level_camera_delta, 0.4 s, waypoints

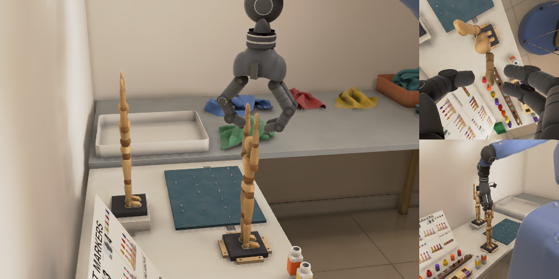R 106 371 953, -1 100 0, 95 1 -32, 42, tips 0 -33 160, 15 31 160, -15 31 160. Camera 709, 1 39 92, 100 -2 0

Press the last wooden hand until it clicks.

R501508501500482500501t500501499i500500500m500500500
